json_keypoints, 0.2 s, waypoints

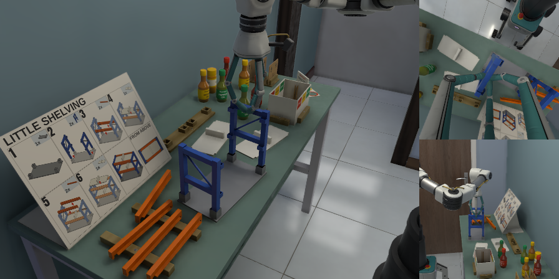R 466 -146 189, -1 -1 -100, 12 99 -1, 7, tips 0 -16 199, 6 4 197, -5 4 197. Base. Camera 126 614 636, 43 -72 -55, -86 -51 0
{"arm": {"points": [466.6, -144.7, 309.4, 464.2, -158.8, 189.5, 467.4, -132.3, 189.3], "thumb": [0.0, -15.7, 198.8], "index": [5.5, 4.3, 196.7], "middle": [-4.9, 4.5, 196.9]}, "base": [0.0, 0.0, 0.000]}

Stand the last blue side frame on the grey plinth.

{"arm": {"points": [465.8, -144.0, 283.1, 462.3, -166.1, 163.3, 467.6, -123.7, 162.9], "thumb": [0.0, 16.3, 184.8], "index": [-3.5, -18.5, 187.8], "middle": [3.4, -18.1, 188.0]}, "base": [0.0, -0.9, 0.000]}
